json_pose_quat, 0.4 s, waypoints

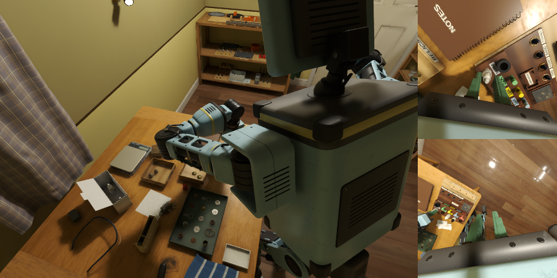R 438 -265 334, 0 0 -100, 1 -100 0, 23. L 406 82 73, 0 1 -100, 4 -100 -1, 26. Base. Camera -186 485 843, 62 -30 -72, -44 -90 0
{"right": {"position": [0.438, -0.265, 0.334], "rotation": [0.002, 1.000, 0.005, 0.001], "gripper": 0.023}, "left": {"position": [0.406, 0.082, 0.073], "rotation": [0.005, -1.000, -0.018, 0.000], "gripper": 0.026}, "base": [0.000, 0.000, 0.000]}

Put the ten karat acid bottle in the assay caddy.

{"left": {"position": [0.406, 0.083, 0.080], "gripper": 0.023}}
